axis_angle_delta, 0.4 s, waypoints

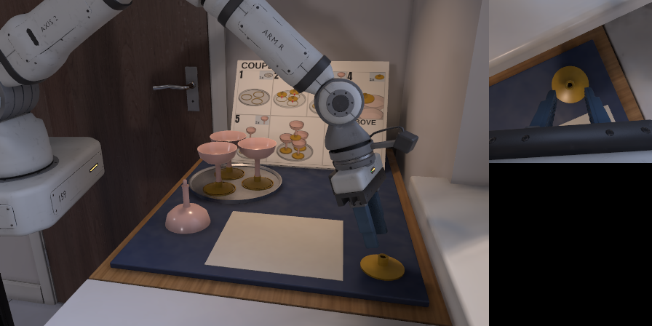R 753 -161 73, 30 -16 -94, -48 -88 0, 40. Camera 582 -761 422, -6 93 -35, 100 6 -2

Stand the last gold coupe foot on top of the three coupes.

position: 0.9 -0.3 -2.3; rotation: 0.44 0.67 0.59 0.4
